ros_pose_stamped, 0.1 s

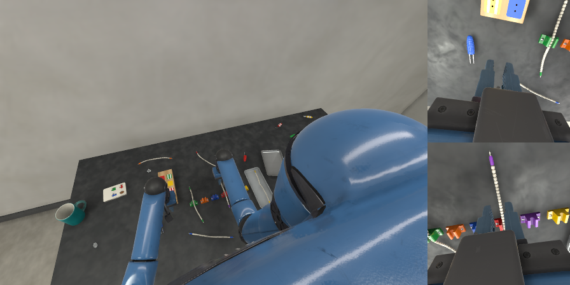R 428 -348 59, 0 0 -100, -35 -94 0, 20. L 438 -47 119, 0 -1 -100, -34 -94 1, 17. Base. Camera 92 -45 927, 51 -38 -77, -59 -81 0
right_pose: {position: {x: 0.4284, y: -0.3482, z: 0.0587}, orientation: {x: -0.984, y: 0.175, z: 0.001, w: 0.001}}
right_gripper: {position: 0.0205}
left_pose: {position: {x: 0.4381, y: -0.0472, z: 0.1190}, orientation: {x: 0.985, y: -0.171, z: 0.002, w: 0.005}}
left_gripper: {position: 0.0173}
base: {forward: 0.0000, left: 0.0000, turn_left: 0.000}

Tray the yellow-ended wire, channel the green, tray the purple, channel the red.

right_pose: {position: {x: 0.4283, y: -0.3485, z: 0.0589}, orientation: {x: -0.984, y: 0.175, z: 0.001, w: 0.000}}
right_gripper: {position: 0.0210}
left_pose: {position: {x: 0.4324, y: -0.0132, z: 0.1307}, orientation: {x: 0.985, y: -0.171, z: 0.000, w: 0.000}}
base: {forward: 0.0001, left: 0.0000, turn_left: 0.000}
